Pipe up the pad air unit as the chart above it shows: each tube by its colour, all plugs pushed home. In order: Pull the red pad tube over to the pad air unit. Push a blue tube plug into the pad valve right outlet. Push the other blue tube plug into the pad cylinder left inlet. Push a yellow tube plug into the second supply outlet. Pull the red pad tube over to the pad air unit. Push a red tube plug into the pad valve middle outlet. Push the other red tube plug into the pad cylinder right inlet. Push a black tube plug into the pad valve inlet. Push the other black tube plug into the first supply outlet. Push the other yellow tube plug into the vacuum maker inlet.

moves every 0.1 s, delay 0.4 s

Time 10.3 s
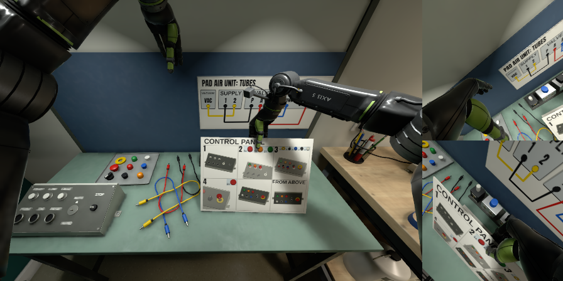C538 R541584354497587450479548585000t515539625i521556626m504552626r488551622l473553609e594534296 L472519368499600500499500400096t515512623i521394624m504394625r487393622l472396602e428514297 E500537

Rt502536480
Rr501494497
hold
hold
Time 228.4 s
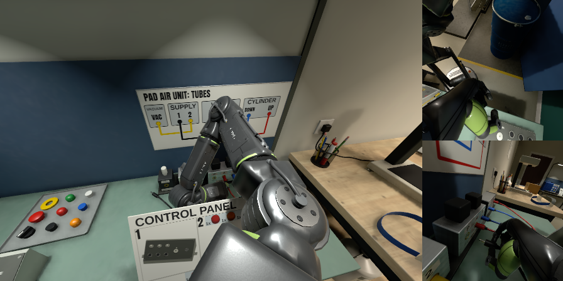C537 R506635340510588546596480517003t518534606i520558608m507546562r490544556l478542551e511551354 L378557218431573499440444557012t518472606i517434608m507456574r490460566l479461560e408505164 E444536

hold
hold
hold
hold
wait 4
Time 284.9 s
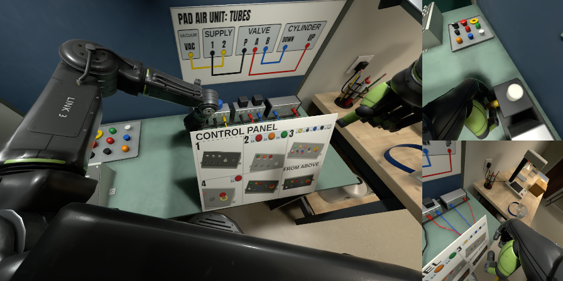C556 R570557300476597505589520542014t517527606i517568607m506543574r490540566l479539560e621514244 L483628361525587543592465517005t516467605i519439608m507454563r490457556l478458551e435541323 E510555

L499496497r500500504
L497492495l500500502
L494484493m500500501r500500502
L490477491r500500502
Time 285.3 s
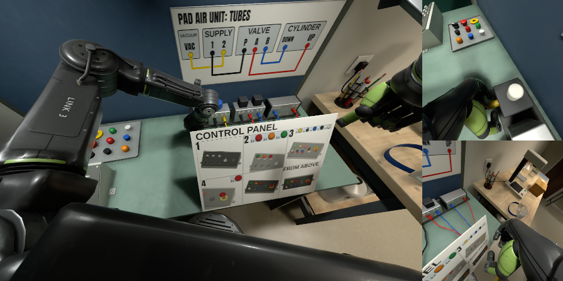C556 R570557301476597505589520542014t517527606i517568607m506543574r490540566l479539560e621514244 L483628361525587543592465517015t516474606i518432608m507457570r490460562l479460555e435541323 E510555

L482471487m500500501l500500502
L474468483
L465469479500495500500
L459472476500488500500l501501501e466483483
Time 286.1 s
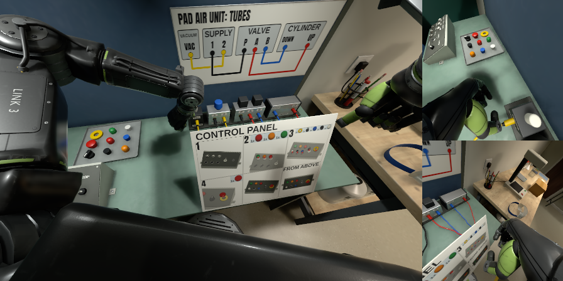C556 R570557301476597505589520542014t517527606i517568607m506543574r490540566l479539560e621514244 L469610351523586545591465522015t517474606i517432608m507457574r490460566l478460559e420531318 E510555

L464490482500483501500
L475494487499489501500
L487496493499494500500
hold
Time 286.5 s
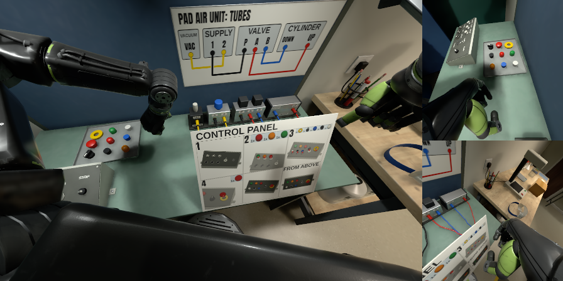C556 R570557301476597505589520542014t517527606i517568607m506543574r490540566l479539560e621514244 L451603342510586550582465544015t517474606i517432608m507457574r490460566l479461560e403526308 E510555

hold
hold
B494498499
B482495496
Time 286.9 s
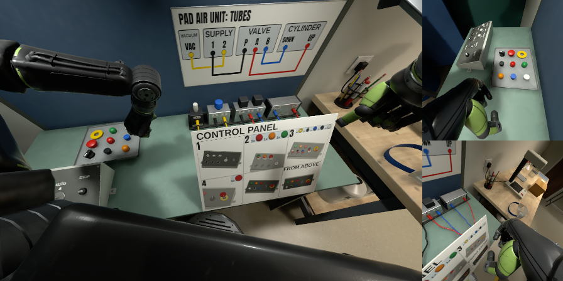C556 R570557301476597505589520542014t517527606i517568607m506543574r490540566l479539560e622514244 L439601337501586550573465559015t517474606i517432608m507457574r490460566l479461560e394527301 E510555

L500498496 B468491492
B456488490
B448486488
B444484487
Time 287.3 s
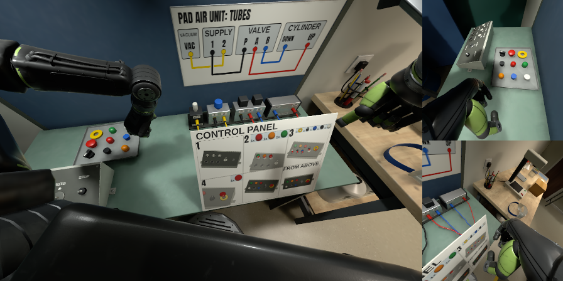C556 R570557300476597504589520542014t517527606i517568607m506543574r490540566l479539560e621514243 L439601336501587550573465559015t517474606i517432608m507457574r490460566l479461560e394527300 E510555

B445485487
B451487489
B461489491
L498501503500500500500 B474492494
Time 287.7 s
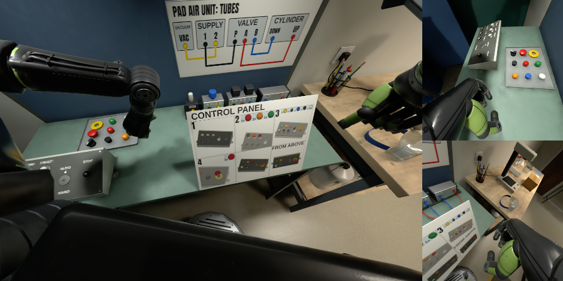C556 R570557300476597505589520542014t517527606i517568607m506543574r490540566l479539560e621514247 L439600336501586550573465559015t517474606i517432608m507457574r490460566l479461560e393527303 E510555

B488497497
L499502505
hold
hold
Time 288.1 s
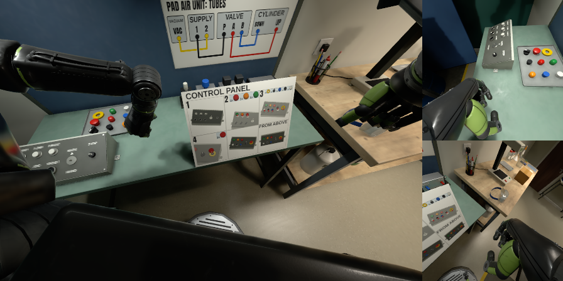C555 R570557301476597506589520542014t517527606i517568607m506543574r490540566l479539560e621514248 L439600338501586551573465559015t517474606i517432608m507457574r490460566l479461560e394527305 E510555

hold
hold
hold
hold
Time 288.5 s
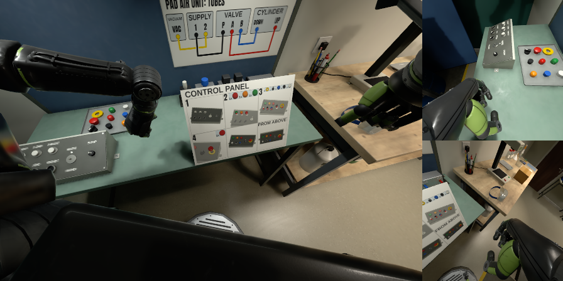C556 R570557301476597505589520542014t517527606i517568607m506543574r490540566l479539560e621514244 L439601337501587550573465559015t517474606i517432608m507457574r490460566l479461560e395527301 E510555

hold
R496507503501501500500
R492516505503502500500
R486528509506504500500
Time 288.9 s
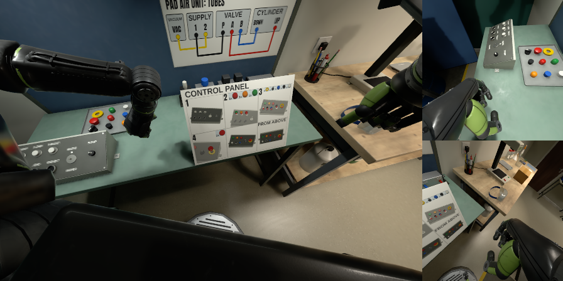C555 R570557301476597505589520542014t517527606i517568607m506543574r490540566l479539560e621514244 L439601337501586551573465559015t517474606i517432608m507457574r490460566l479461560e394527302 E510555

R481538512508505500500
R478545515509506500500e484498536
R477548517509507500500e478499544
R477548517510507500500e474505550
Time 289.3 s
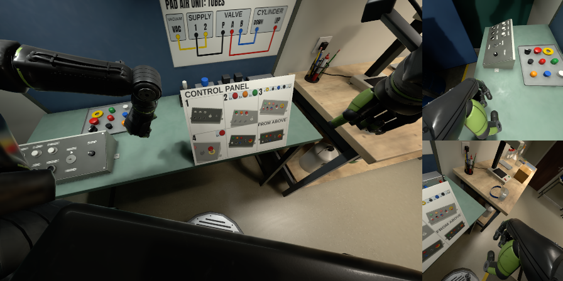C556 R568562303476597509590519540014t517527606i517568607m506543574r490540566l479539560e621514246 L439601337501586550573465559015t517474606i517432608m507457574r490460566l479461560e394527301 E510555

R477548517510506500500e470513552
R477549517510506500500e465521554
R478548517510507500500e463528551
R479547516510507501500e463533545
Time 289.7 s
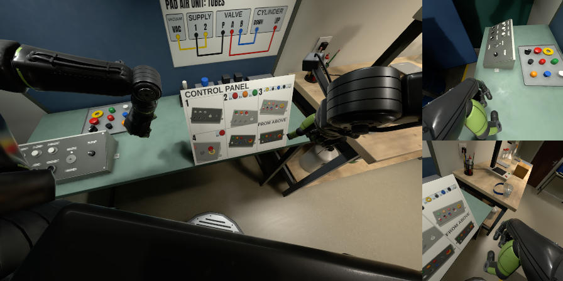C556 R558583311478595523593514534014t517527606i517568607m506543574r490540566l479539560e614513262 L439601337501586550573465559015t517474606i517432608m507457574r490460566l479461560e394527301 E510555

R481545516509506501500
R487539514506504500500
R493535513
R497527512
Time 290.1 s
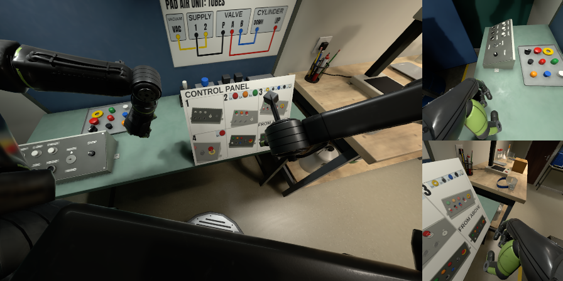C556 R548605319481590538596509526014t517527606i517568607m506543574r490540566l479539560e599522285 L439601337501586550573465559015t517474606i517432608m507457574r490460566l479461560e394527301 E510555

R498521511
R498513511
R498505512
R497501512
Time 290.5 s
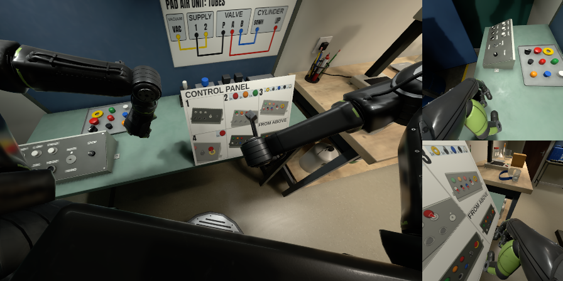C556 R543622326483588545597508522014t517527606i517568607m506543574r490540566l479539560e588536297 L439601337501586550573465559015t517474606i517432608m507457574r490460566l479461560e395527301 E510555

R497500513
R497499514i500500501
R496499514
R496499515
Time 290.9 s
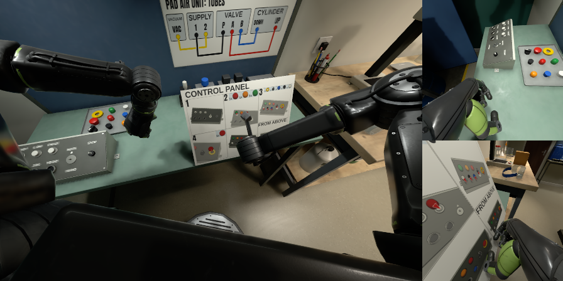C556 R542627332483587545597508522014t517527606i517568607m506543574r490540566l479539560e585541299 L439601337501586550573465559015t517474606i517432608m507457574r490460566l479461560e394527301 E510555

R496499515
R496499515
R496500515
R496500514
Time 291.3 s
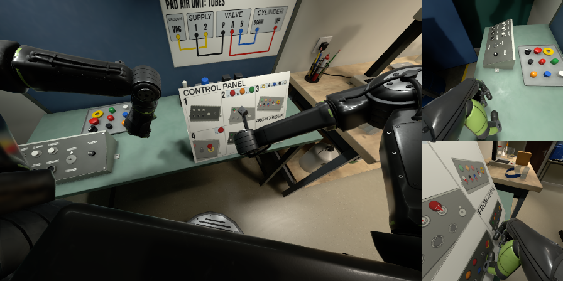C556 R540627338483588545597508522014t517527606i517568607m506543574r490540566l479539560e583541300 L439601337501586550573465559015t517474606i517432608m507457574r490460566l479461560e394527301 E510555

R496499513500501500500t500499501
R498499510e499507501
R499499507e503511500
hold
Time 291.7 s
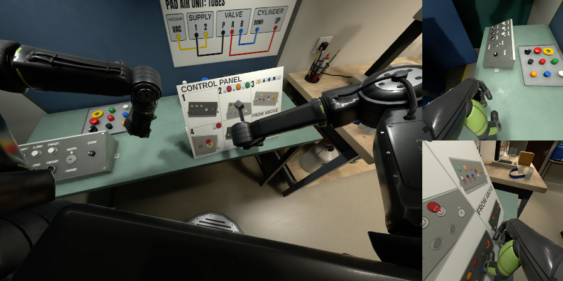C556 R538627345483588545597508522014t517527606i517568608m506543574r490540566l479539560e581542301 L439601337501586550573465559015t517474606i517432608m507457574r490460566l479461560e395527301 E510555

hold
hold
hold
hold
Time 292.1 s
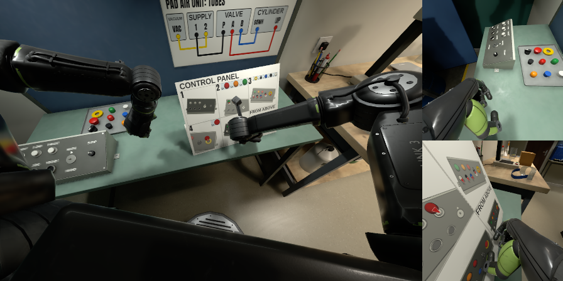C556 R537627349483588545597508521015t517526606i517568608m506543574r490540566l479539560e580545301 L439601337501586550573465559015t517474606i517432608m507457574r490460566l479461560e395527301 E510555

Rt501500501
hold
R502500498t501500500
R502500499
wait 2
R499499498
R497499496
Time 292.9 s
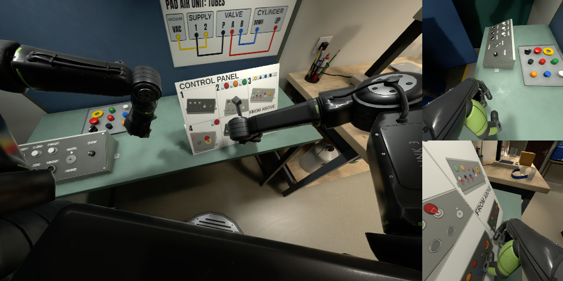C556 R537627349483587545597508521015t517526607i517568608m506543574r490540566l479539560e581545301 L439601337501586550573465559015t517474606i517432608m507457574r490460566l479461560e395527301 E510555

R494499495
R491499495e496508502
R491499499e499512501
R493499505e498510501
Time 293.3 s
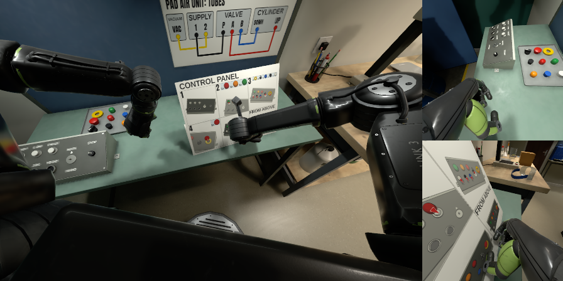C556 R536627349483588545597508521015t518526607i517568608m506543574r490540566l479539560e580545301 L439601337501586550573465559015t517474606i517432608m507457574r490460566l479461560e395527301 E510555

R495500509
R496498512t499500500
R497499513
R498499514
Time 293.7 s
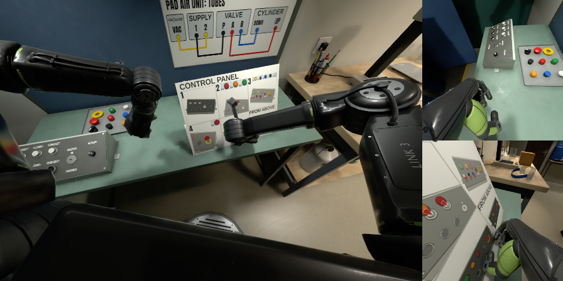C556 R533627349483588545597508521015t518526606i517568608m506543574r490540566l479539560e579548302 L439601336501586550573465559015t517474606i517432608m507457574r490460566l479461560e395527301 E510555

R498499513
R499500512t501500501
R499500509
R499500506
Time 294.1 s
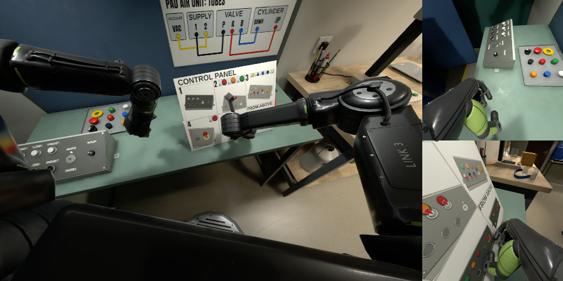C556 R531626354483588545597508521014t516526606i517568608m506543574r490540566l479539560e577549303 L439600337501586550573465559015t517474606i517432608m507457574r490460566l479461560e395527301 E510555

R500500503t502499501
hold
hold
hold
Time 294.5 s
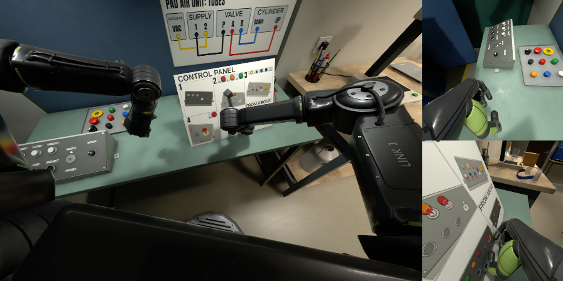C556 R530626359483588545597508521014t516527606i517568608m506543574r490540566l479539560e575550303 L439600337501586550573465559015t517474606i517432608m507457574r490460566l479461560e395527301 E510555

hold
R501498497t502499501
R502497494
R503493490
R503486488t499500500
R503474488
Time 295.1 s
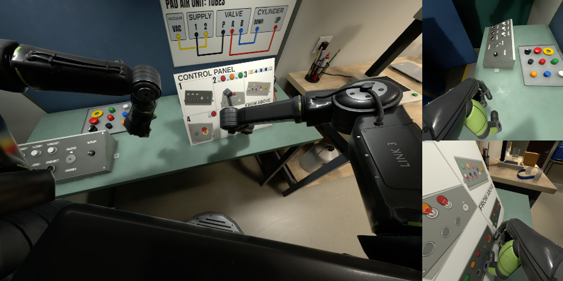C556 R530626359483587545597508521014t517526606i517568608m506543574r490540566l479539560e574550303 L439600337501586550573465559015t517474606i517432608m507457574r490460566l479461560e395527301 E510555

R504463491t499501499
R504452498498500500500
R504444505496499500500
R505442511494499499500
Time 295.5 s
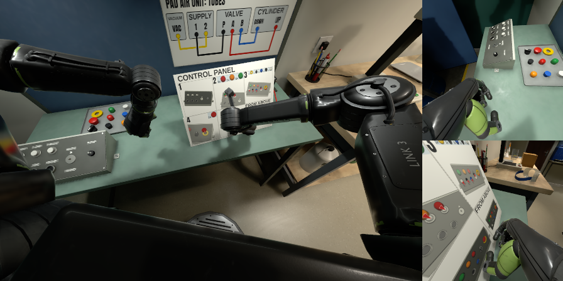C556 R531622355483587545597508521015t518526607i517568608m506543574r490540566l479539560e576548302 L439600336501586550573465559015t517474606i517432608m507457574r490460566l479461560e395527301 E510555

R507441515492499499500
R508442517491499499500
R508441518491499499500
R507445517492499499500
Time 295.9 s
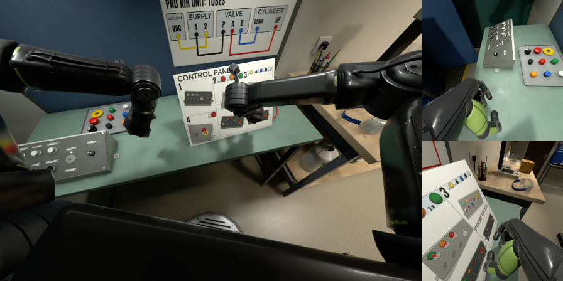C556 R532600356483589542597508522014t517526606i517568608m506543574r490540566l479539560e581536300 L439600337501586550573465559015t517474606i517432608m507457574r490460566l479461560e394527301 E510555

R507449516493499499500
R506462511494499499500
R504474506496499499500
R502487502
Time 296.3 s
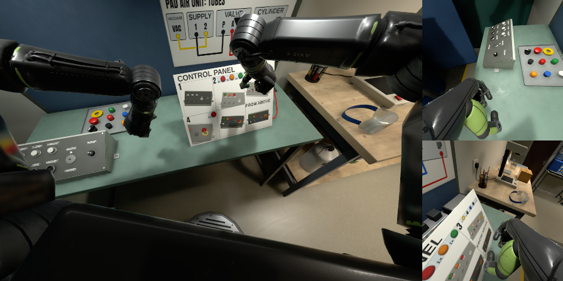C556 R535575363484594529597510522014t517526606i517568608m506543574r490540566l479539560e579524297 L439600336501586550573465559015t517474606i517432608m507457574r490460566l479461560e394527301 E510555

R502496500
hold
hold
hold
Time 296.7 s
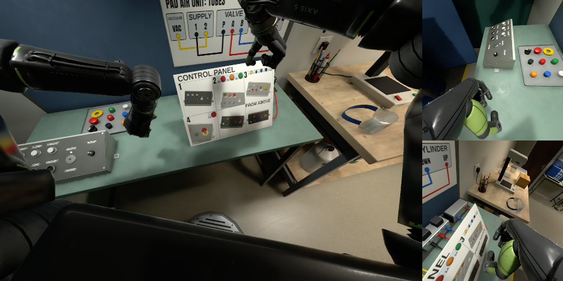C556 R537560368485597521597510522014t517526606i517568608m506543574r490540566l479539560e573518296 L439600336501586550573465559015t517474606i517432608m507457574r490460566l479461560e395527301 E510555

hold
hold
hold
hold
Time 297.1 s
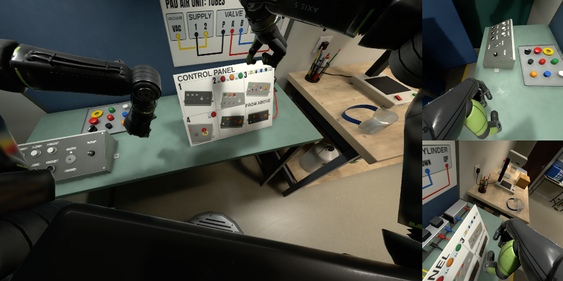C556 R537560368485596522597510522014t517526606i517568608m506543574r490540566l479539560e573517296 L439600336501586550573465559015t517474606i517432608m507457574r490460566l479461560e395527301 E510555

hold
hold
hold
hold
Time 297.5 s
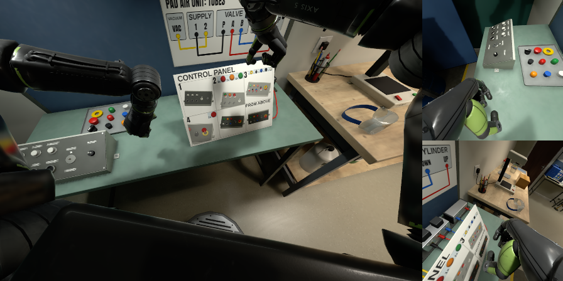C556 R537560368485596522597510522014t517526606i517568608m506543574r490540566l479539560e573517296 L439600336501586550573465559015t517474606i517432608m507457574r490460566l479461560e395527301 E510555

done
